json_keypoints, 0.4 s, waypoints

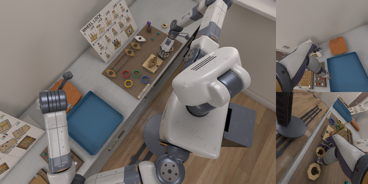R 238 -514 862, 0 0 -100, 28 96 0, 41, tips 15 19 125, 21 75 126, 4 75 126, -13 73 122, -27 77 109. L 586 145 1243, 0 0 -100, -100 0 0, 96, tips 15 12 123, 21 -106 124, 4 -106 125, -13 -107 122, -28 -104 102. Base. Camera 176 182 1880, 15 -30 -94, -94 -35 -3
{"right": {"points": [237.8, -513.2, 981.9, 229.2, -542.9, 862.0, 246.2, -484.5, 861.7], "thumb": [14.8, 19.3, 124.8], "index": [20.9, 75.2, 125.6], "middle": [4.2, 75.0, 125.8], "ring": [-12.7, 73.0, 121.8], "little": [-27.2, 76.5, 109.0]}, "left": {"points": [586.5, 144.8, 1362.8, 528.5, 144.8, 1242.8, 644.5, 144.9, 1242.7], "thumb": [15.1, 12.0, 123.1], "index": [21.1, -105.7, 124.2], "middle": [4.0, -106.2, 125.3], "ring": [-12.5, -106.9, 121.6], "little": [-28.1, -104.4, 102.2]}, "base": [0.0, 0.0, 0.000]}

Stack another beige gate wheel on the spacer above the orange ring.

{"right": {"points": [237.8, -513.3, 981.9, 231.4, -535.4, 862.0, 244.0, -492.2, 861.9], "thumb": [15.9, 27.9, 122.7], "index": [20.9, 72.7, 124.7], "middle": [4.3, 75.4, 125.7], "ring": [-12.7, 70.0, 121.8], "little": [-27.1, 72.8, 109.0]}}
